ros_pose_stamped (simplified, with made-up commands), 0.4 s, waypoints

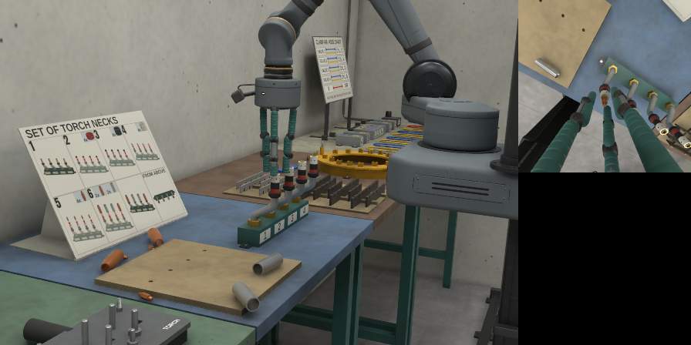R 461 -61 171, -1 0 -100, 97 -26 -1, 35. Base. Camera -124 1324 475, 40 -89 -21, -91 -42 3
pose: {position: {x: 0.4608, y: -0.0614, z: 0.1707}, orientation: {x: -0.792, y: -0.610, z: 0.004, w: 0.002}}
gripper: {position: 0.0346}
base: {forward: 0.0000, left: 0.0000, turn_left: 0.000}

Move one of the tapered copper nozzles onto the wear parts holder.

pose: {position: {x: 0.4602, y: -0.0617, z: 0.1705}, orientation: {x: -0.627, y: -0.779, z: 0.004, w: 0.001}}
